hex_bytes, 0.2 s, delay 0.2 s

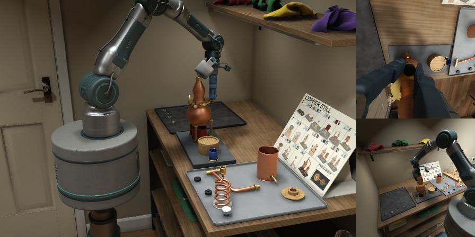R 151 597 1827, 0 98 -18, -9 -18 -98, 25. Base. Camera 825, -1 36 93, 100 2 0

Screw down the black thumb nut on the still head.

7C07FA8007FB70DD10D63800800800
